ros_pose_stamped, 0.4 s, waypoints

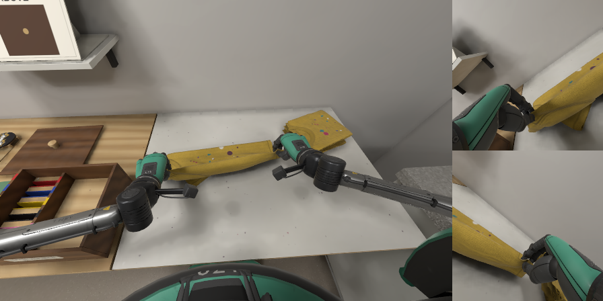R 451 -220 912, 40 4 -92, 91 8 40, 0, tips 16 46 121, 24 57 126, 5 56 125, -12 51 122, -28 53 109. L 404 152 914, 39 4 -92, -92 -8 -39, 0, tips 16 -41 125, 21 -55 127, 6 -53 126, -13 -47 121, -28 -49 109. Base. Head -5 48. Camera 101 -7 1372, 63 -6 -78, -9 -100 0
right_pose: {position: {x: 0.4506, y: -0.2201, z: 0.9122}, orientation: {x: 0.661, y: 0.722, z: 0.151, w: 0.137}}
right_gripper: {position: 0.0000}
right_thumb: {thumb_x: 0.0156, thumb_y: 0.0458, thumb_z: 0.1214}
right_index: {index_x: 0.0237, index_y: 0.0568, index_z: 0.1257}
right_middle: {middle_x: 0.0045, middle_y: 0.0558, middle_z: 0.1248}
right_ring: {ring_x: -0.0123, ring_y: 0.0508, ring_z: 0.1218}
right_little: {little_x: -0.0277, little_y: 0.0527, little_z: 0.1095}
left_pose: {position: {x: 0.4044, y: 0.1517, z: 0.9137}, orientation: {x: -0.724, y: 0.661, z: -0.132, w: 0.147}}
left_gripper: {position: 0.0000}
left_thumb: {thumb_x: 0.0162, thumb_y: -0.0405, thumb_z: 0.1246}
left_index: {index_x: 0.0214, index_y: -0.0554, index_z: 0.1271}
left_middle: {middle_x: 0.0059, middle_y: -0.0533, middle_z: 0.1264}
left_ring: {ring_x: -0.0126, ring_y: -0.0466, ring_z: 0.1215}
left_little: {little_x: -0.0278, little_y: -0.0488, little_z: 0.1090}
base: {forward: 0.0000, left: 0.0000, turn_left: 0.000}
head: {pan: -0.086, tilt: 0.836}

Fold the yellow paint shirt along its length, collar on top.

right_pose: {position: {x: 0.4706, y: -0.2182, z: 0.9343}, orientation: {x: 0.658, y: 0.719, z: 0.165, w: 0.151}}
right_thumb: {thumb_x: 0.0194, thumb_y: 0.0712, thumb_z: 0.1074}
right_index: {index_x: 0.0198, index_y: 0.0378, index_z: 0.1173}
right_middle: {middle_x: 0.0045, middle_y: 0.0471, middle_z: 0.1205}
right_ring: {ring_x: -0.0123, ring_y: 0.0507, ring_z: 0.1218}
left_pose: {position: {x: 0.4253, y: 0.1534, z: 0.9370}, orientation: {x: -0.721, y: 0.659, z: -0.144, w: 0.160}}
left_gripper: {position: 0.0006}
left_thumb: {thumb_x: 0.0196, thumb_y: -0.0757, thumb_z: 0.1062}
left_index: {index_x: 0.0186, index_y: -0.0309, index_z: 0.1164}
left_middle: {middle_x: 0.0044, middle_y: -0.0416, middle_z: 0.1204}
left_ring: {ring_x: -0.0126, ring_y: -0.0465, ring_z: 0.1215}
left_little: {little_x: -0.0273, little_y: -0.0491, little_z: 0.1087}
